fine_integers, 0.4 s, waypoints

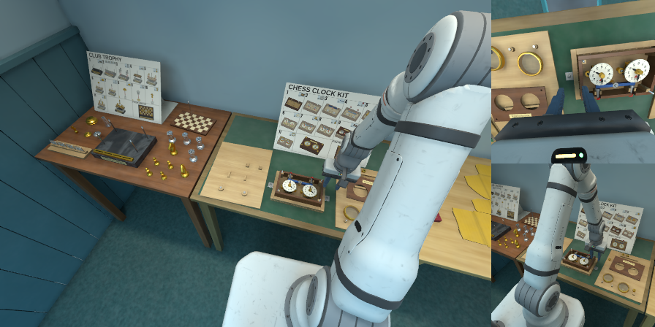R 476 -58 91, 3 0 -100, 8 100 1, 34. Base. Camera -3 166 764, 60 13 -79, 21 -98 0
47562,-5777,9116,1265,31136,73,3382,0,0,0

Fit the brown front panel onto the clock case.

50968,-20291,8470,1686,30335,-74,3382,-4,0,0
